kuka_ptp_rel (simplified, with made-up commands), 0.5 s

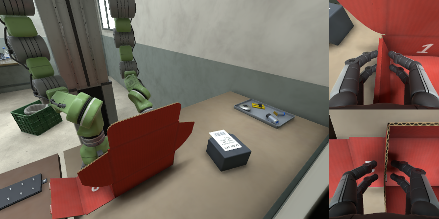R joints -11 1 27 74 135 127 57, 492 -115 36, 0 1 -100, 1 100 1, 30, tips 18 -23 146, 18 23 146, -18 23 146, -18 -23 146. L joints -18 -27 36 82 148 54 -81, 543 111 47, 73 0 -68, -2 -100 -2, 19, tips 18 16 147, 18 -19 146, -18 -19 147, -18 21 147. Torso joints 825. Base. Camera 887 -161 488, -69 53 -50, 61 80 1

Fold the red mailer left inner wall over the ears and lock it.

R: GRIP(29.9)
L: PTP_REL {A1 0.74, A2 -0.17, A3 0.07, A4 0.10, A5 0.76, A6 -0.27, A7 -0.89}
L: GRIP(9.7)
L: SET_thumb({thumb_x 0.0, thumb_y -5.8, thumb_z -2.3})
L: SET_index({index_x 0.0, index_y 6.3, index_z -2.3})
L: SET_middle({middle_x 0.0, middle_y 7.0, middle_z -2.5})
L: SET_ring({ring_x 0.0, ring_y -6.1, ring_z -2.4})
